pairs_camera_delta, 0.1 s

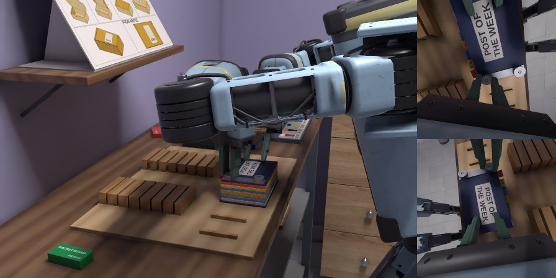R 120 45 1248, -18 95 -27, -95 -10 29, 32. L 49 74 1137, 1 95 31, 68 22 -70, 22. Base. Camera 1357, 0 -95 -31

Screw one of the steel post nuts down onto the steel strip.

R: position x=+0 y=+2 z=+1 rotation rx=+0.3 ry=+0.1 rz=-0.1 | L: position x=+0 y=+0 z=+0 rotation rx=+0.1 ry=+26.2 rz=+8.5 grip=-9
